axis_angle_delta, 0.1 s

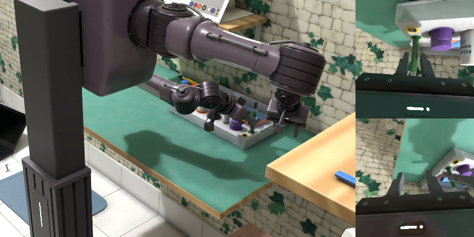R 484 -322 121, 46 21 -86, -42 91 0, 47. L 512 -170 87, 79 -22 -58, 27 96 0, 24. Base. Camera -694 -990 852, 64 61 -48, 71 -71 5

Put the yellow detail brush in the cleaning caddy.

right position: 0.0 0.0 0.0
left position: 0.0 0.0 0.0; rotation: 0.04 -0.96 0.28 0.1
